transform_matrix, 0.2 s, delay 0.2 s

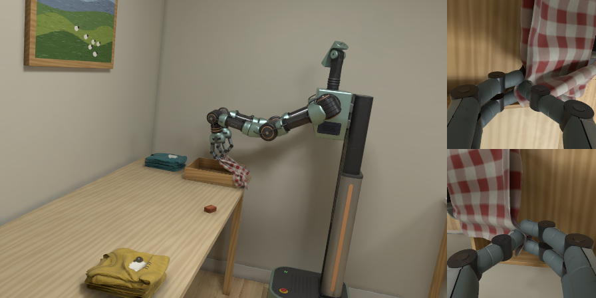R 608 -72 141, -21 15 -97, 98 -1 -21, 0, tips 0 -6 142, 12 6 144, -12 7 144. L 610 75 142, -21 -15 -97, -98 2 21, 0, tips 0 5 143, 12 -6 145, -12 -8 146. Base. Camera 202 2327 646, 17 -97 -19, -97 -19 12
right matrix: 0.041 0.977 -0.208 0.608 0.989 -0.010 0.146 -0.072 0.141 -0.211 -0.967 0.141; gripper: 0.000; thumb: 0.000 -0.006 0.142; index: 0.012 0.006 0.144; middle: -0.012 0.007 0.144
left matrix: 0.016 -0.977 -0.211 0.610 -0.989 0.015 -0.147 0.075 0.147 0.211 -0.966 0.142; gripper: 0.000; thumb: 0.000 0.005 0.143; index: 0.012 -0.006 0.145; middle: -0.012 -0.008 0.146
base: 0.000 0.000 0.000

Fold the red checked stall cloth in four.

right matrix: 0.040 0.979 -0.202 0.602 0.989 -0.010 0.147 -0.072 0.141 -0.206 -0.968 0.146; thumb: 0.000 0.011 0.132; index: 0.012 -0.007 0.138; middle: -0.012 -0.007 0.137
left matrix: 0.015 -0.979 -0.205 0.604 -0.989 0.016 -0.148 0.075 0.148 0.205 -0.967 0.146; thumb: 0.000 -0.014 0.131; index: 0.012 0.008 0.138; middle: -0.012 0.010 0.137
base: 0.017 0.000 0.000
